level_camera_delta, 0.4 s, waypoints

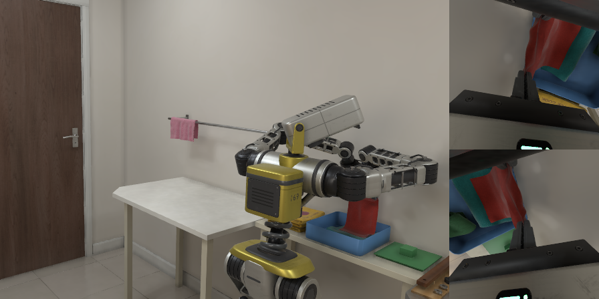R 666 447 1676, 31 92 25, 71 -40 58, 2. L 599 445 1759, 31 91 26, -71 41 -58, 3. Base. Camera 649, 1 16 99, 100 -4 0

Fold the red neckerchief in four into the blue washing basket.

R494499496500500500501 L494499496500500500501
